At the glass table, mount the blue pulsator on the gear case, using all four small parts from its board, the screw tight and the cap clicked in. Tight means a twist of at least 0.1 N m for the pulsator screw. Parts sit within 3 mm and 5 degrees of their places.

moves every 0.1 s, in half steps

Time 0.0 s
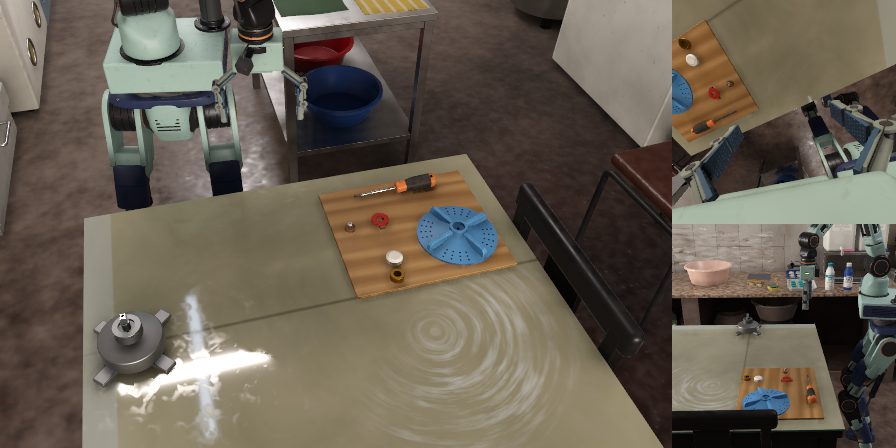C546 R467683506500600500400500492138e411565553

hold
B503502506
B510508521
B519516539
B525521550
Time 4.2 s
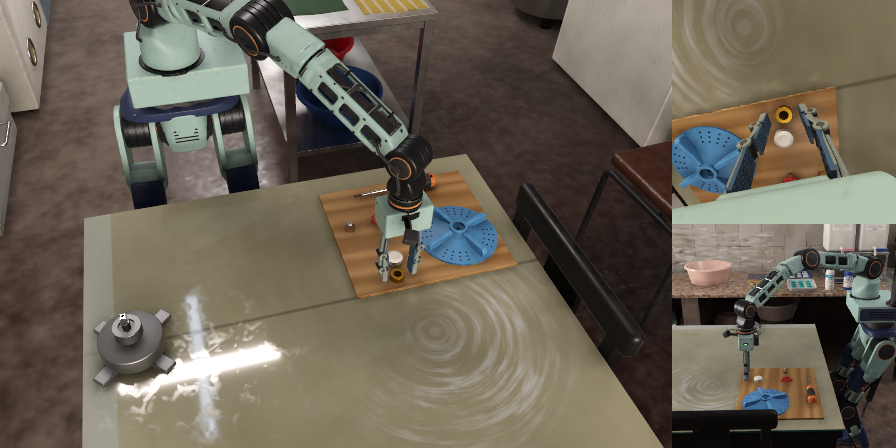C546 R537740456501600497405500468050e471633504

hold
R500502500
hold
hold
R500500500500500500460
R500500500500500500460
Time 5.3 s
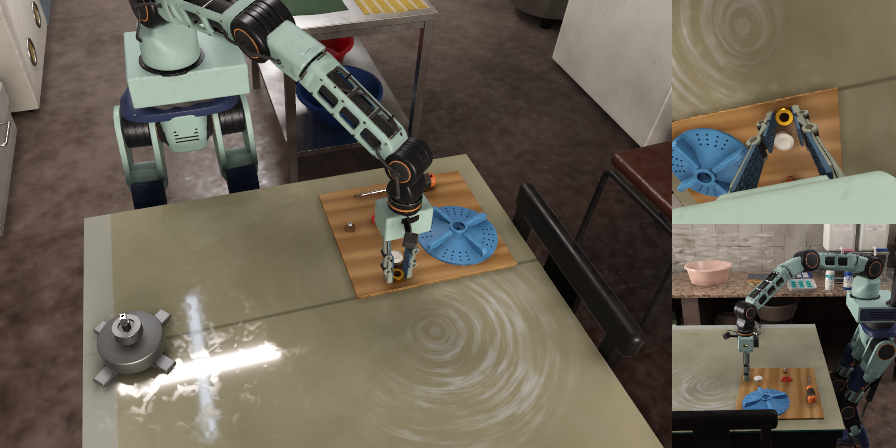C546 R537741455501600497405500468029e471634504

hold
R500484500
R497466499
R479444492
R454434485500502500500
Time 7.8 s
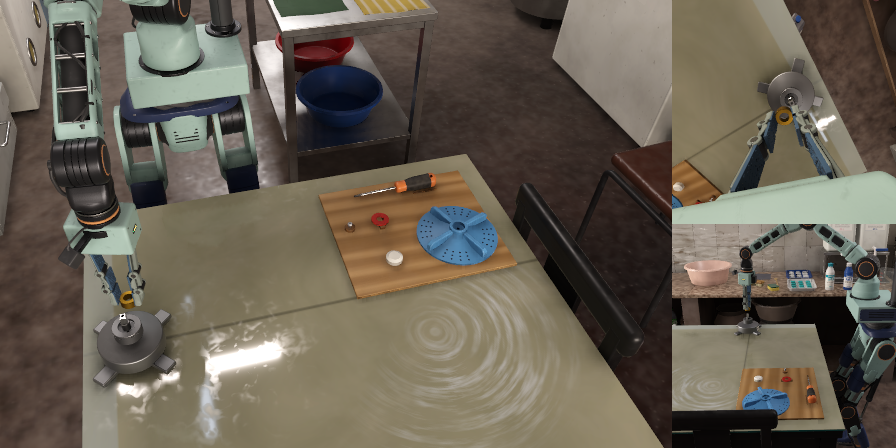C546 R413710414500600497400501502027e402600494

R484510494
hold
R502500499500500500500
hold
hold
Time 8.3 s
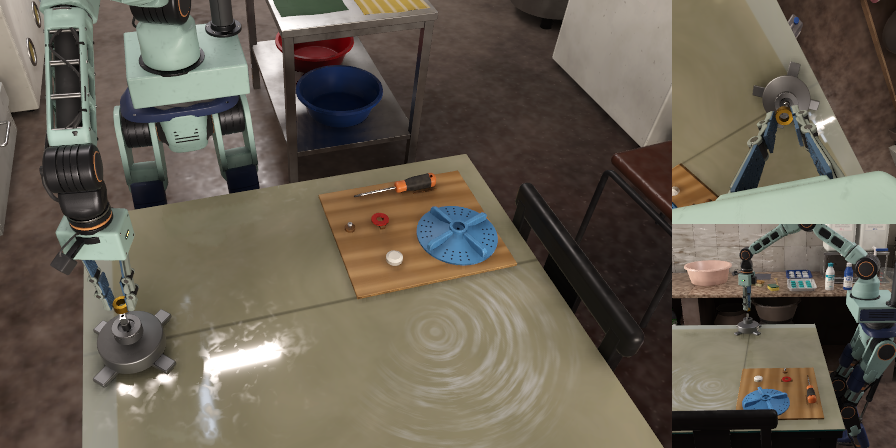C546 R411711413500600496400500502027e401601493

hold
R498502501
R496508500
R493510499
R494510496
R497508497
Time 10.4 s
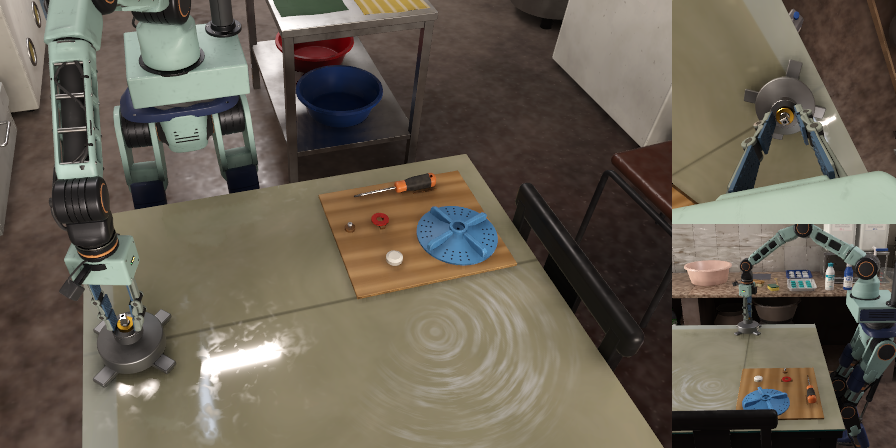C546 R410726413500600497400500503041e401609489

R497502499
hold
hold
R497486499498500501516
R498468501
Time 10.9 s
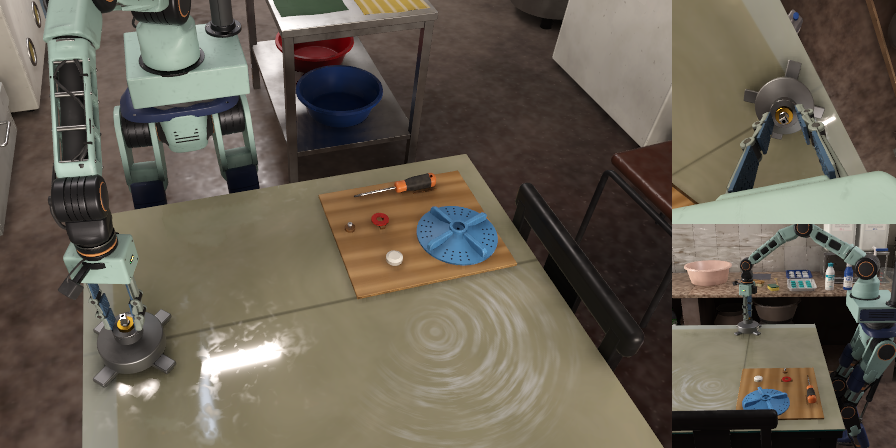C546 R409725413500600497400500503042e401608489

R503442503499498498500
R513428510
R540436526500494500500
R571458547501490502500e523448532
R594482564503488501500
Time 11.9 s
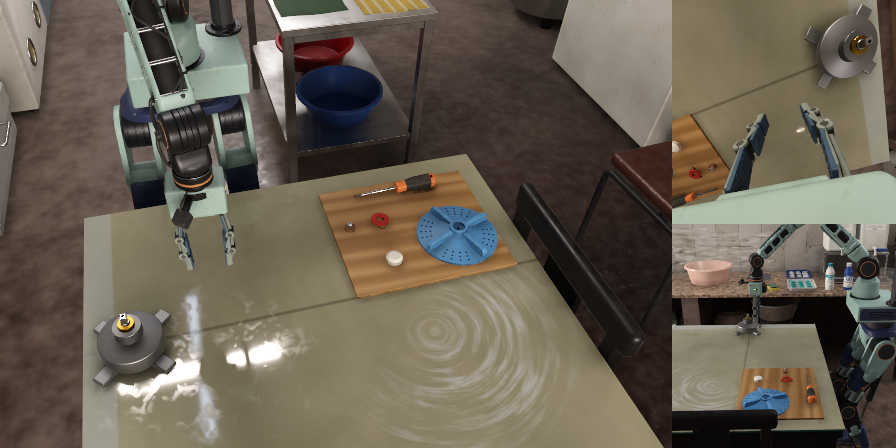C546 R448712440501600497402500481058e416588503

R604516572502480499500
R604516572502480499500
R604518572502480499500
R604518572502478499500
R602516573503478501500e550510509
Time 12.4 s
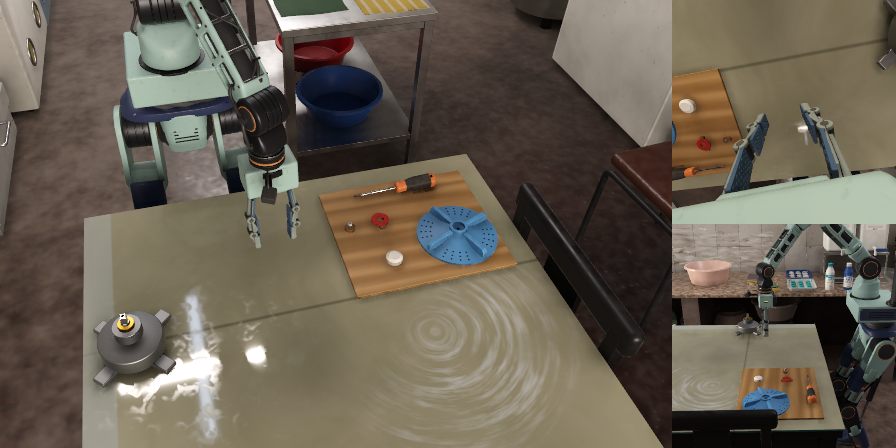C546 R474716458501600498407500464058e430587507

R601516571503480501500
R604516572502480499500
R603516571500480500500
R602518573500482500500
R602518573502484499500
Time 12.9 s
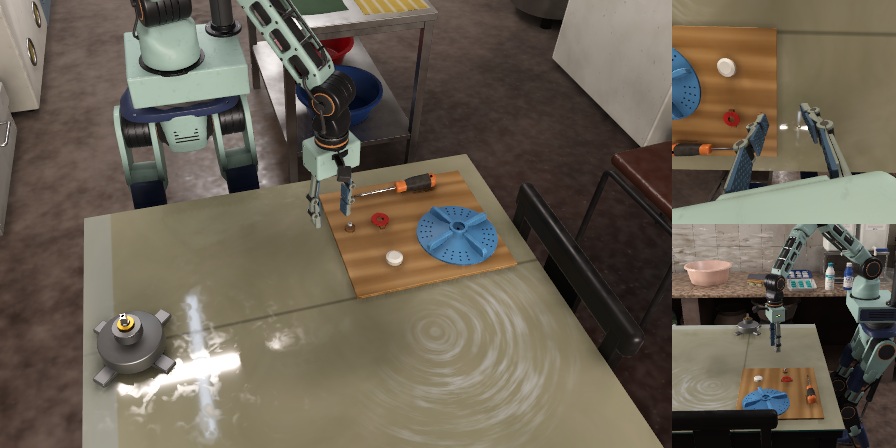C546 R505721479500600499416500446058e446591511

R604518572502484499500
R601522571500486500500
R590532565499488498500
R576540554501492497500
R547538532501496497500
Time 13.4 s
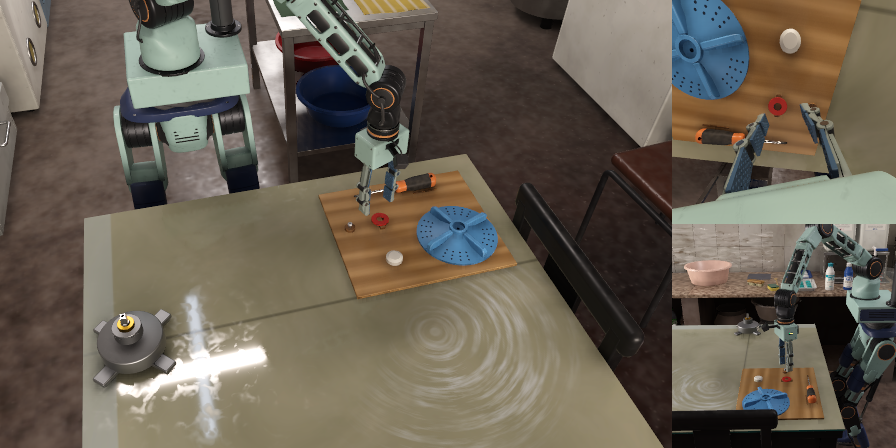C546 R529729496500600500422500437058e464601516

R522532515
R505518502e505514491
R502506499500500500500
hold
hold
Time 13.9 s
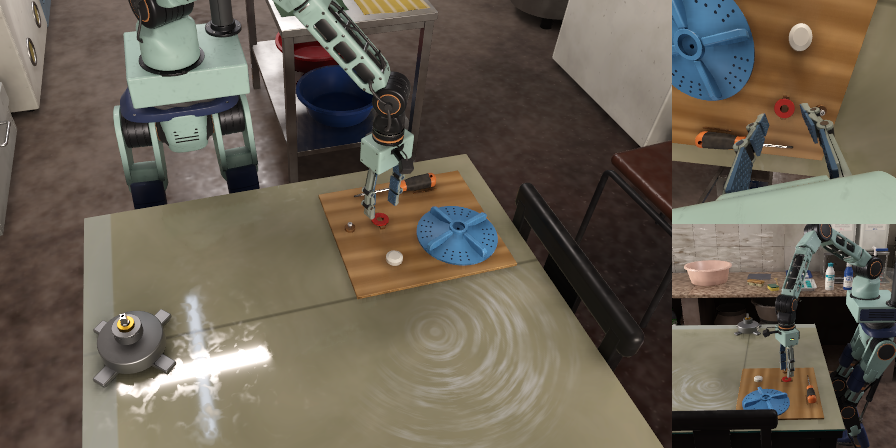C546 R530733497500600500422500437058e467605515

hold
hold
R499510498
R499522498
R499534498
R502538499
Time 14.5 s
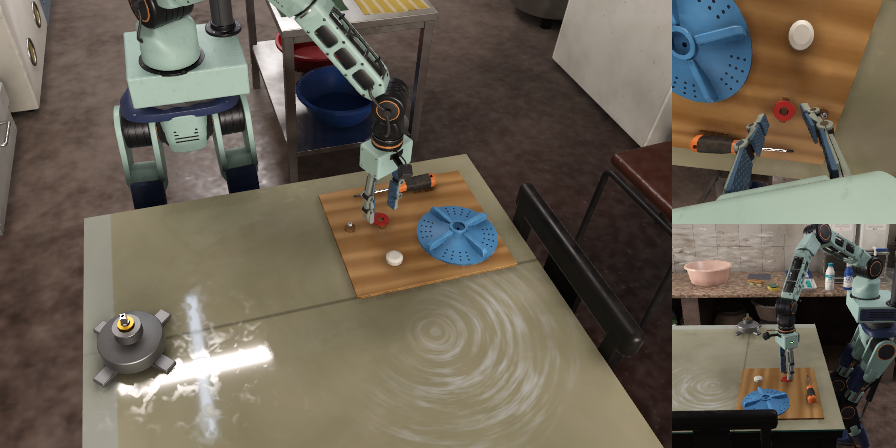C546 R530737497500600500422500437058e468607515

R502530499
R500518500
R500508500
hold
hold
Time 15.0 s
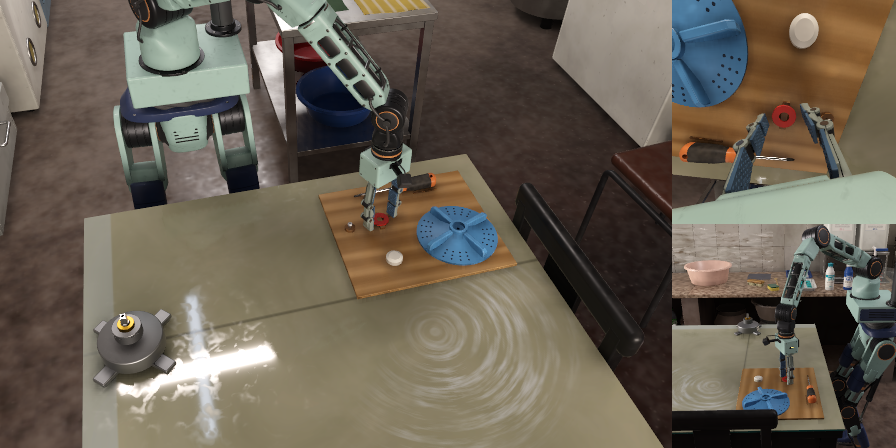C546 R530742497500600500422500437058e470610514

hold
R500500500500500500460
R500500500500500500460
R500500500500500500460
R500500500500500500460
R500500500500500500490
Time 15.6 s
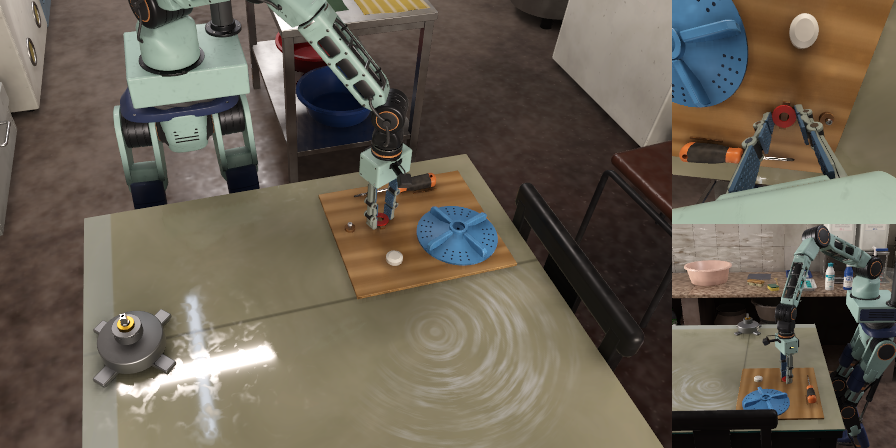C546 R530742497500600500422500437038e470610514

R500500500500500500490
R500500500500500500490
hold
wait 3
R500484500
R497466499
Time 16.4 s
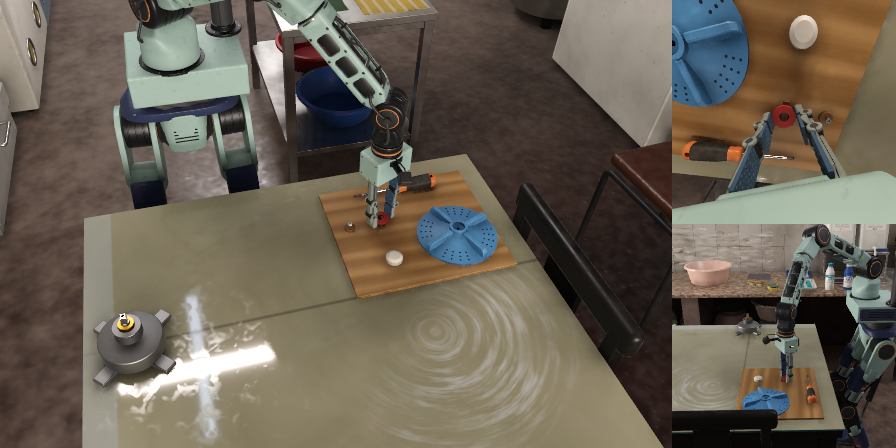C546 R530740497500600500422500437038e470609514

R482448488500502500500
R459438472500506500500
R430444450500510500500
R408458435500512500500
R396470428503514501500
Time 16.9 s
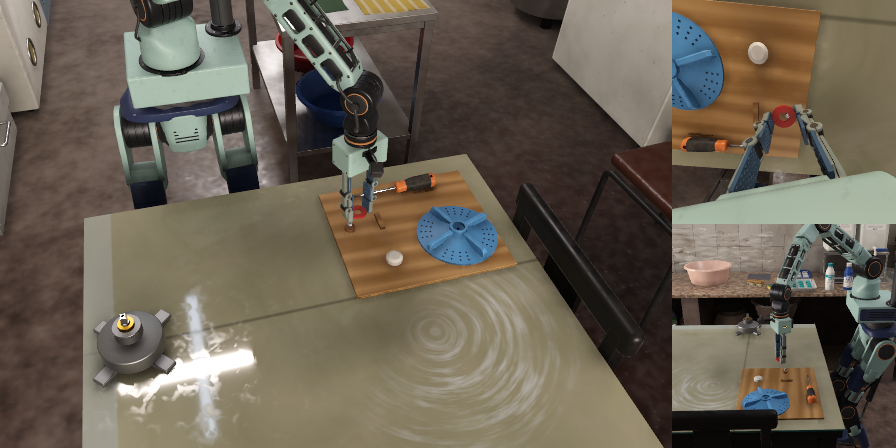C546 R513726485501600499418500443038e457597513

R394476427503516501500
R395478426501518502500e430476476
R395478424499520503500e432480480
R392480423501520502500
R394480427500522500500
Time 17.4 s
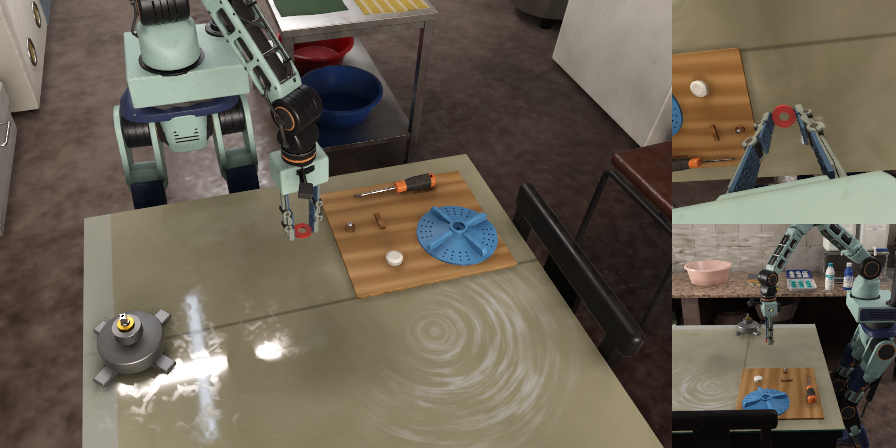C546 R484720465501600501409501459038e437590507

R395478426500522500500
R395478424499522503500
R395480426501522502500
R395480426500520500500
R393482425498520501500
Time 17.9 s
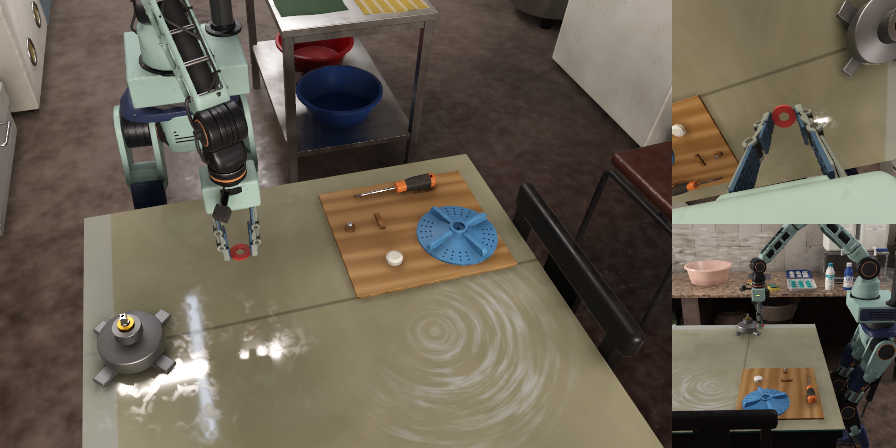C546 R455714445501600500402501478038e422589503

R394486427498520501500
R395490424500520500500
R392492423500518500500
R393496425500516500500e449534472
R394498427498516501500e450538472
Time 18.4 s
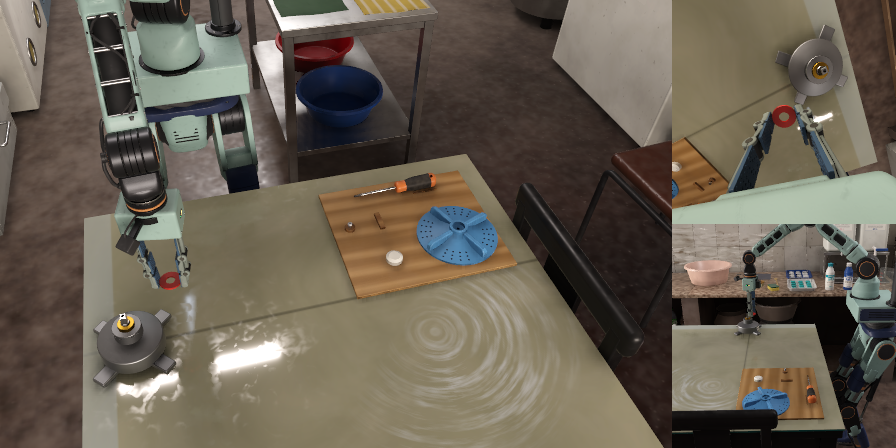C546 R426712424501600501400501495038e408595497

R400506430498514501500
R412512438498510501500
R439516457
R465518476
R487512490
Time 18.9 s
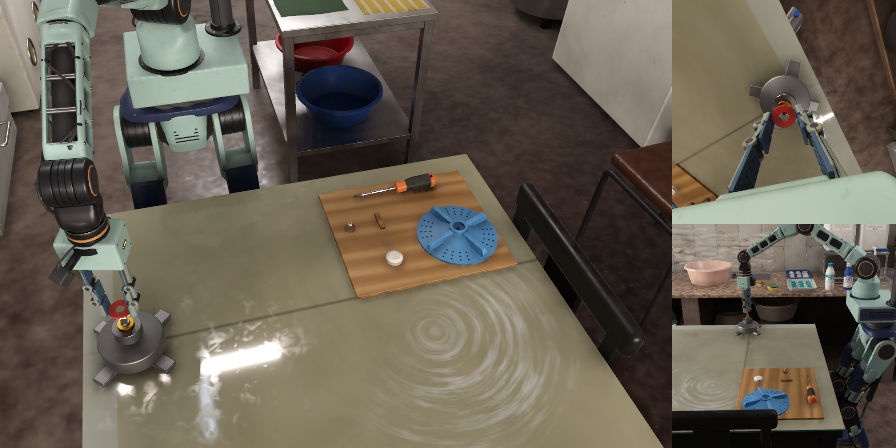C546 R409715413501600501400501501038e400606491

hold
hold
hold
hold
R502504499
R503508501500502500500
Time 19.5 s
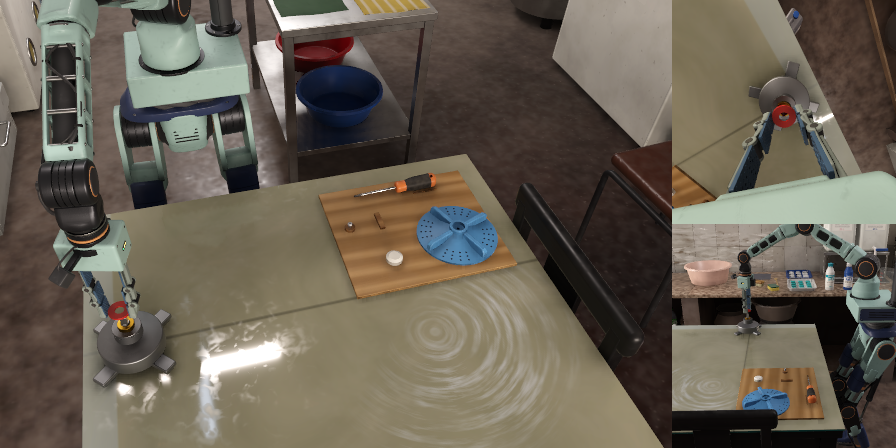C546 R409716412500600500400500501038e400606490

R503514501
R501520502
R501526502
R501528502
R500526500
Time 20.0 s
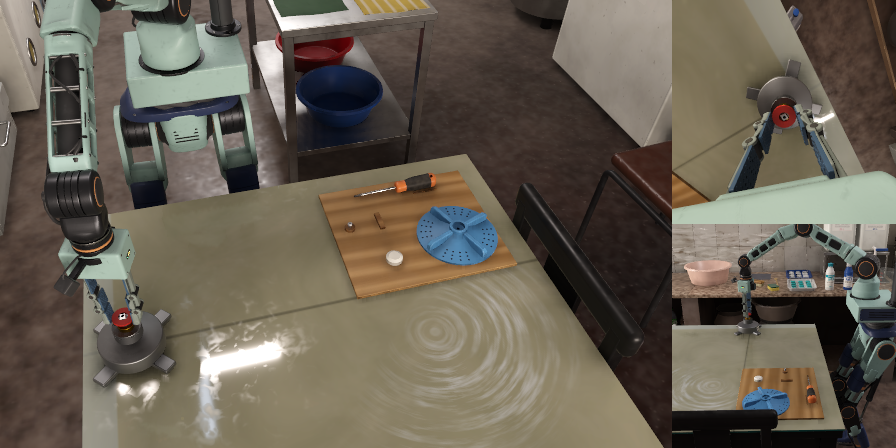C546 R410721413500600500400500502038e401609489

R500520500
R500514500
R500510500
hold
hold
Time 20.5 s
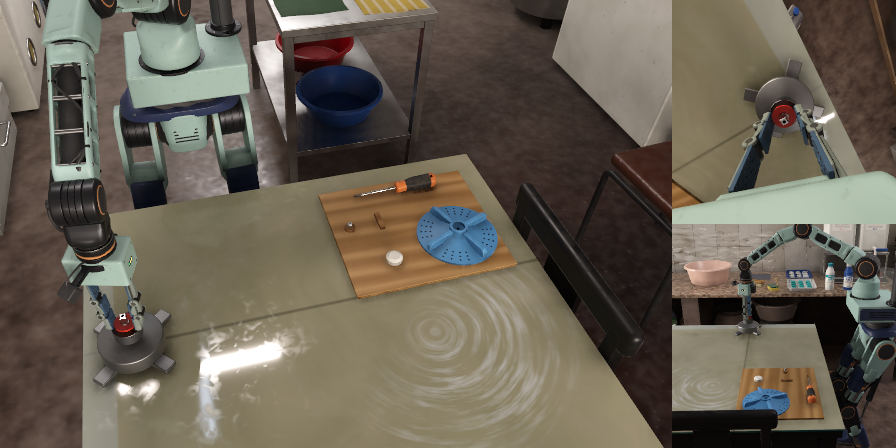C546 R410725413500600500400500502038e401610488

hold
R500502500500500500514
hold
hold
hold
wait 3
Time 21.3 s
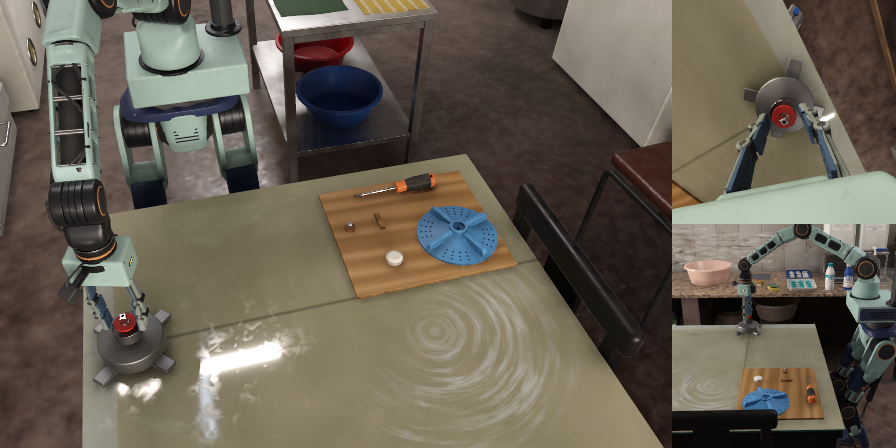C546 R410725413500600500400500502052e401610488

hold
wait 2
R500484500
R502466499
R506444504500498500500
R517432510500496500500
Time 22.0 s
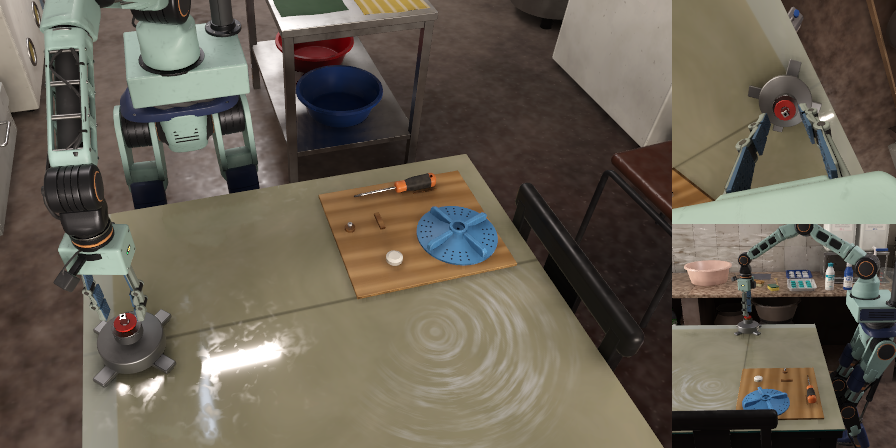C546 R410716413500600500400500501052e401607490

R550442528498496501500
R583464544498494501500
R603486555499490503500
R609498559499488503500e544466525
R611506563498488501500
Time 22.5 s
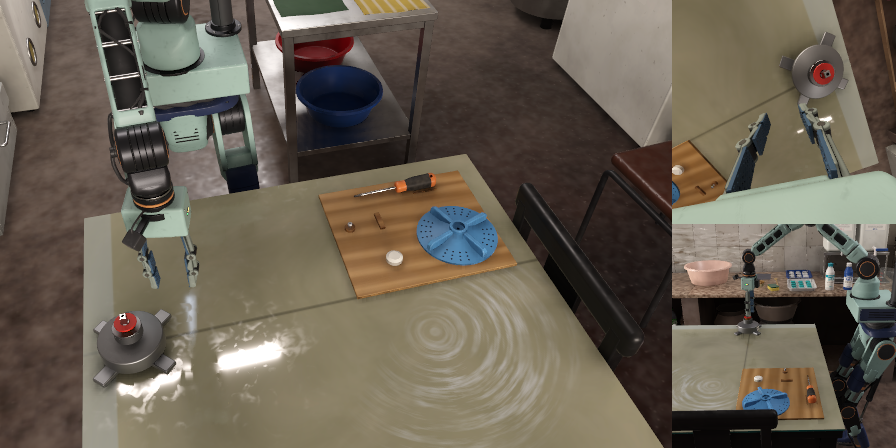C546 R435710426499600497400499493052e410594498

R610508561498488501500
R612510562498488501500
R610510561497486499500
R612510562497484499500
R610510561496484500500
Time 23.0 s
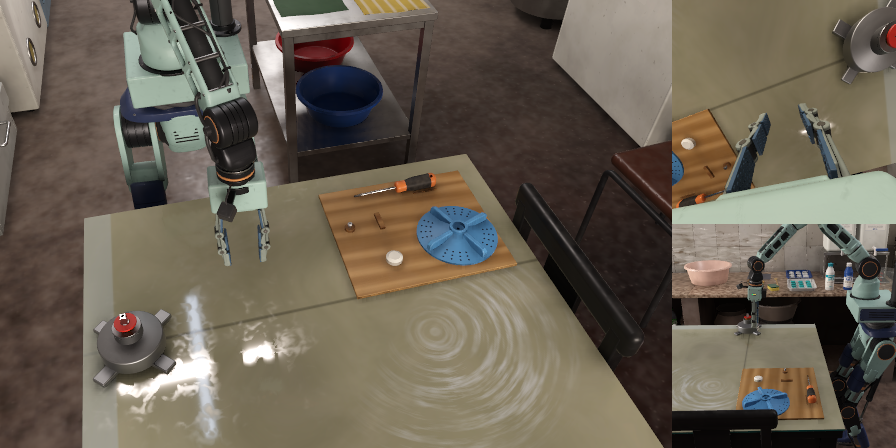C546 R465713443499600494402498480052e425589504

R613512564496484500500
R611512563497484499500
R612512560497484497500
R609512559497484497500
R611512563497484497500
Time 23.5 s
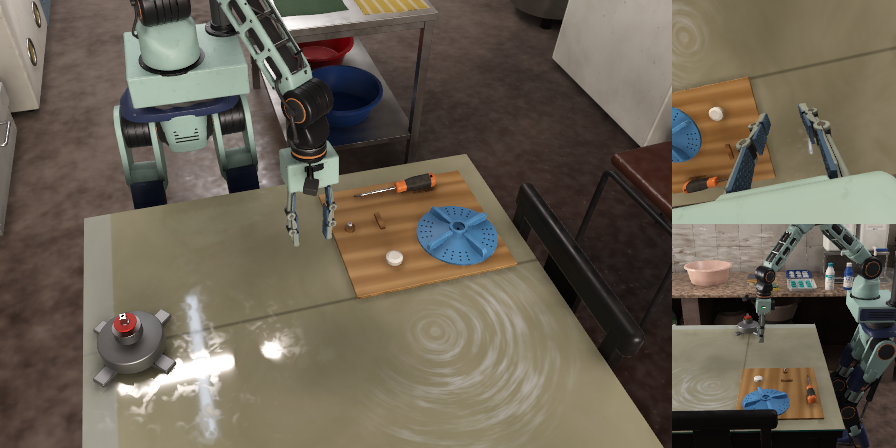C546 R495716460501600490406498466052e442589510

R611510563497484497500e554516518
R612510562497484497500e556520517
R612512562497486497500e559522520
R612512562496486495500
R611512563496486495500
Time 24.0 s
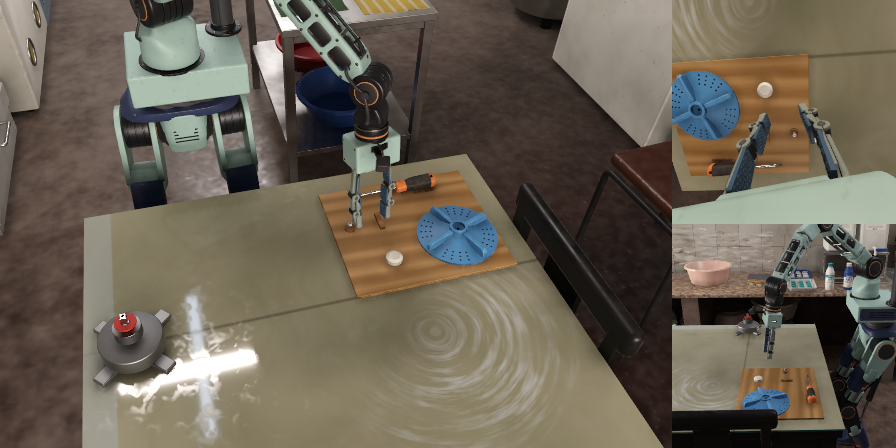C546 R525719477505599487412498453052e458595515

R610510561498486496500
R610512561498488496500
R610514561498488496500
R611518563498490495500
R598528555498492496500
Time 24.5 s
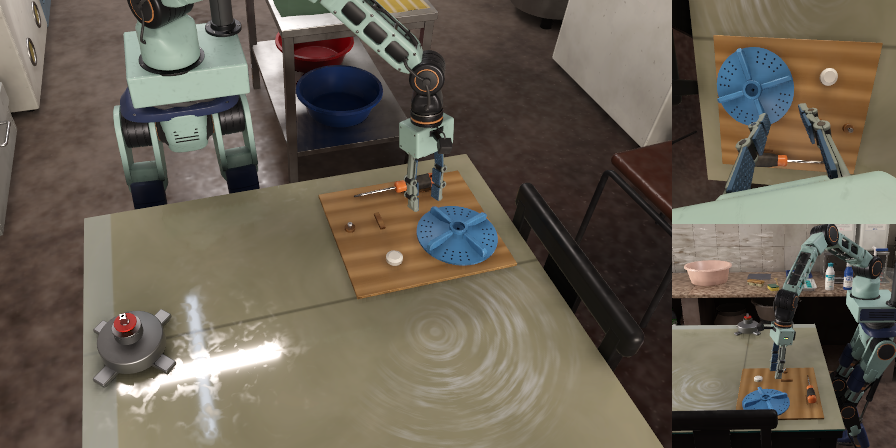C546 R555723493509599486417500444052e475607523

R581536545498492496500
R551536528
R525530511
R507518501
hold
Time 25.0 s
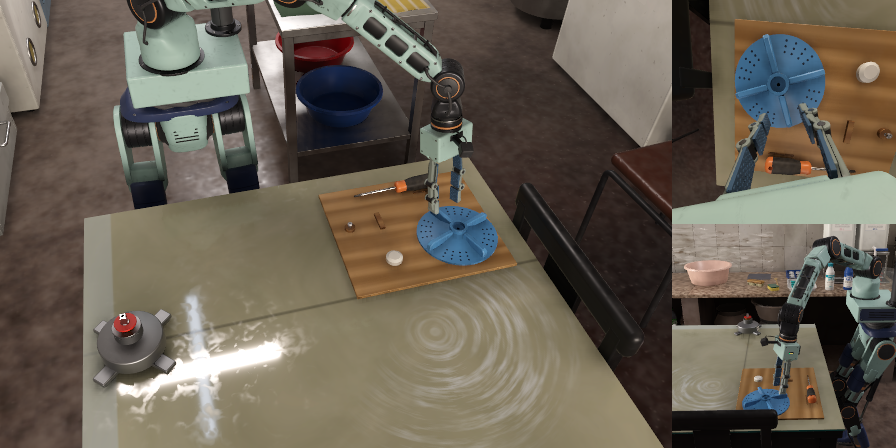C546 R565731499510599486419500442052e484618527

hold
hold
hold
R501510497500500500478
R500522496
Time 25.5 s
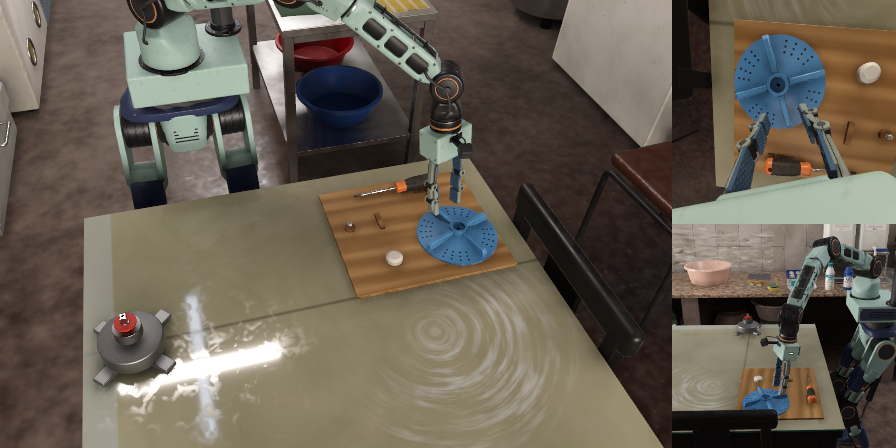C546 R565732498510598486419500442049e484619527

R500532496
R501534497
R502530499
R500520500
hold
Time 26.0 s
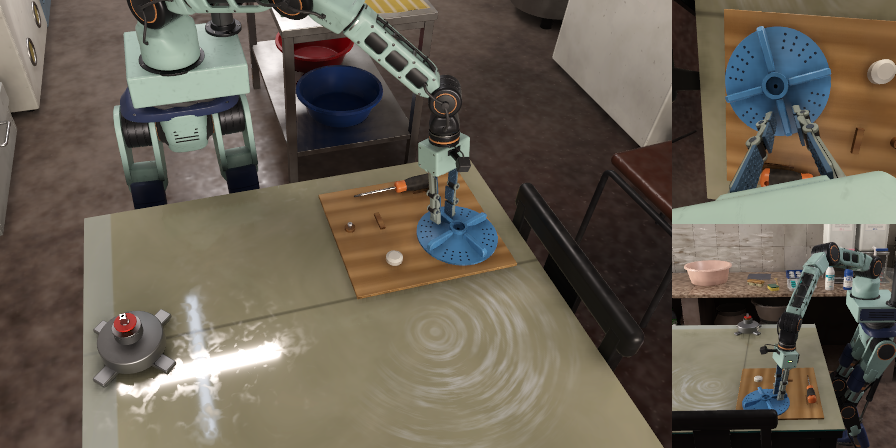C546 R565739498510598486419500442030e486624527

R500502500
hold
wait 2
R500498500500500500470
hold
R500500500
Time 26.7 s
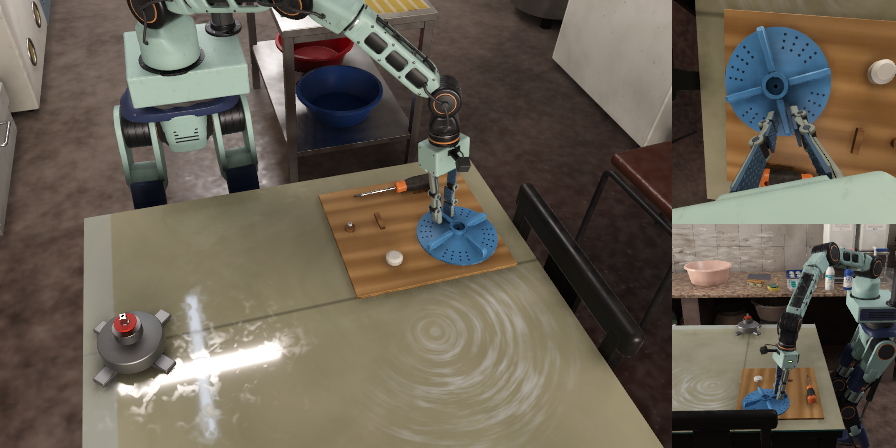C546 R565739498510598486419500441018e486624527

hold
hold
hold
hold
hold
R500486500
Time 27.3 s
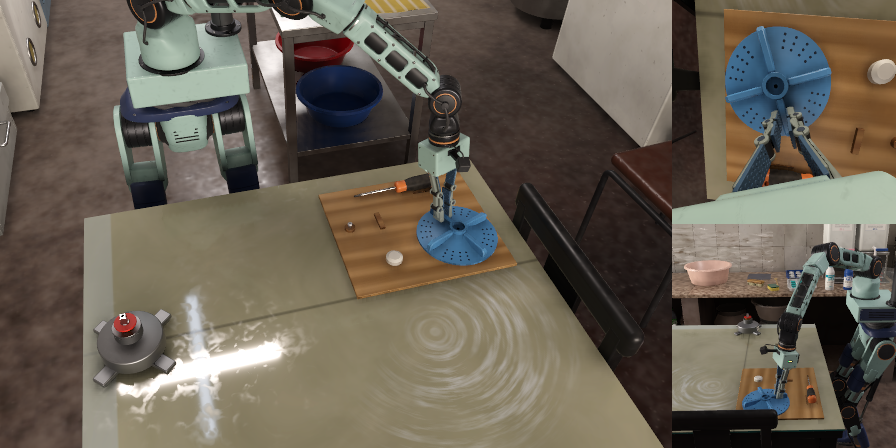C546 R565739498510598486419500442011e486624527

R499468498
R494440496
R482426493e473446492
R453428477500504500500
R419444459500506500500
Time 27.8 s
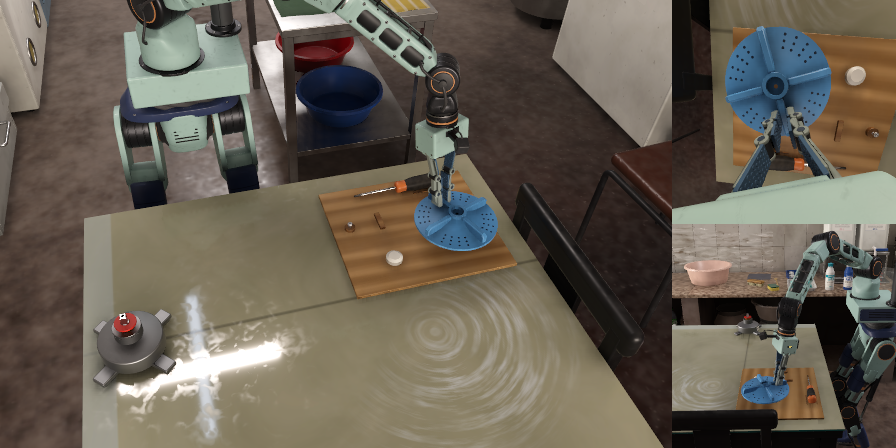C546 R560725495510598486418500442011e479612525

R396462447500506500500
R388472444501508502500
R386478443501508502500
R383480442501510502500
R384482444501510502500
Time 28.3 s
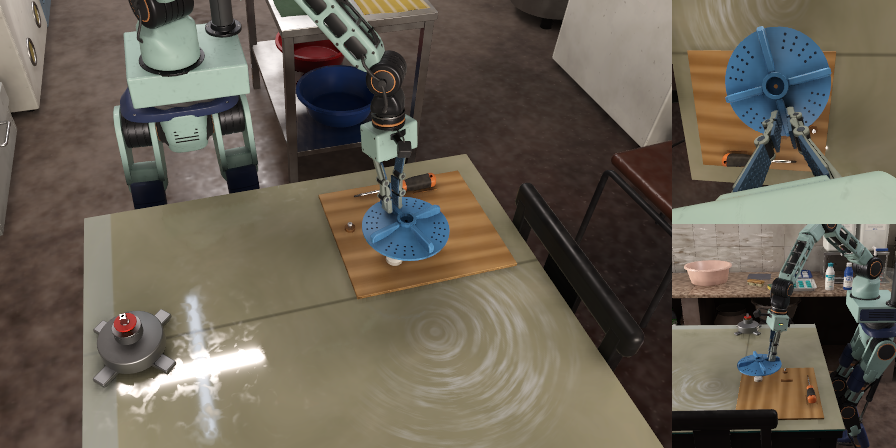C546 R533718482510598486415501447011e460594519

R386482443501510502500
R386480443501510502500e429466483
R386480443498510501500e428468486
R384480444498510501500
R384482444501512502500
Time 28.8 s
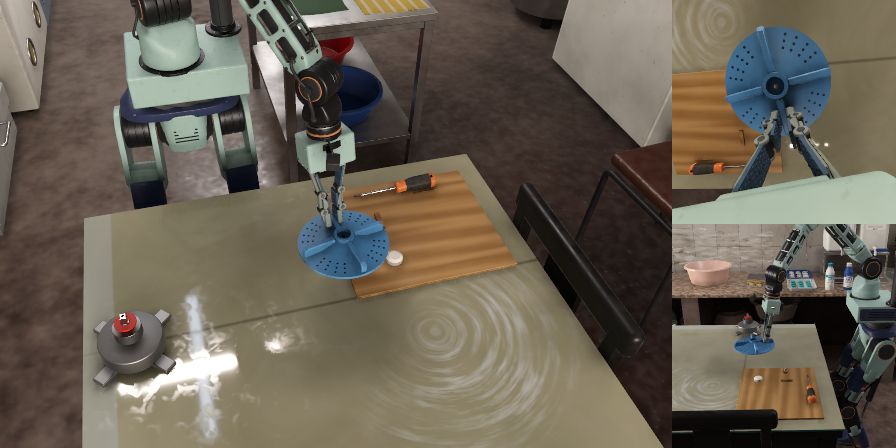C546 R499712465508598485410501456011e441584515

R386484443501512502500
R385486441498510501500
R386488443498508501500
R383492442498508501500
R383496442498510501500
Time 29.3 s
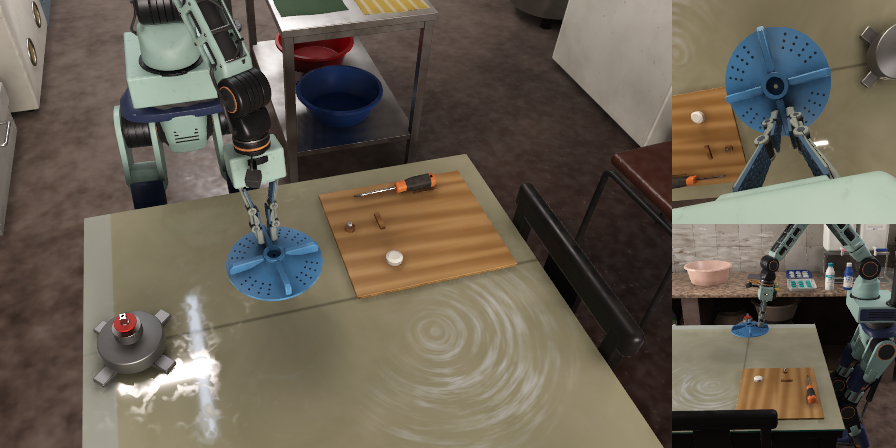C546 R467709450507599484406501465011e424581513

R386496443498508501500
R393498446498506501500
R406502454498506501500
R431504467
R460502478
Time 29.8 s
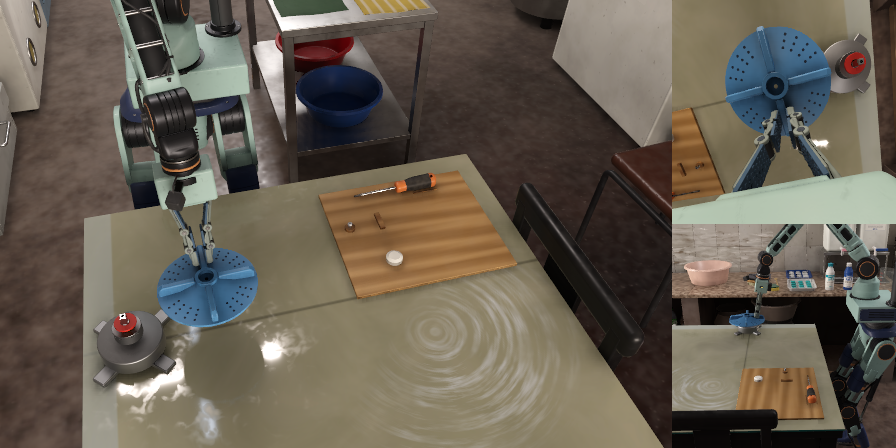C546 R441709437506599484405501470011e410582509

R483502490
hold
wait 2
R500498500
hold
hold
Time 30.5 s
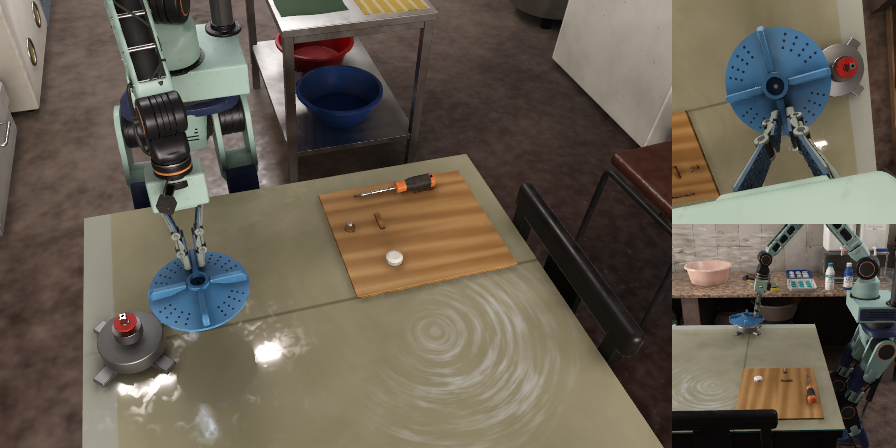C546 R439710436505598483405500470011e410583509

R488500497
R474500492
R452502484499500498500e463508495
R429502479
R411504471
